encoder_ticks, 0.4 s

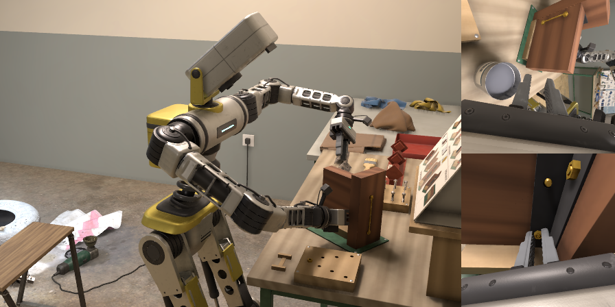R joints 67 10 -109 89 -33 -27 -93, 456 179 892, 49 83 -26, 85 -40 34, 13. L joints 98 102 -104 97 138 -78 -24, 336 406 1007, 21 -74 -64, -29 -67 68, 24. Torso joints 427. Base. Camera 880 -1401 1667, -45 83 -33, 88 47 0
2814,2166,811,3062,1677,1739,993,13,3165,3207,865,3153,3620,1164,1770,24,427,0,0,2048

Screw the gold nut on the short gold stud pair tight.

2854,2095,687,3056,1606,1519,752,27,3165,3207,865,3153,3620,1165,1770,24,427,0,0,2048
